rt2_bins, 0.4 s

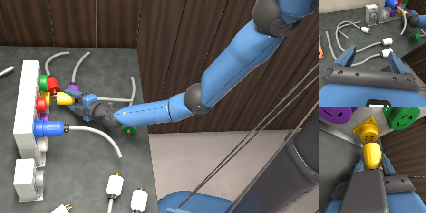R 529 -543 867, 55 -78 -28, -9 -39 92, 49. L 386 55 990, 61 -62 -50, -74 -67 -7, 94. Base. Camera 635 278 1909, -33 -53 -78, -93 34 16

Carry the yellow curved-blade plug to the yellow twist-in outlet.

0 129 127 128 128 128 128 149 128 128 128 128 128 128 0 128 128 128
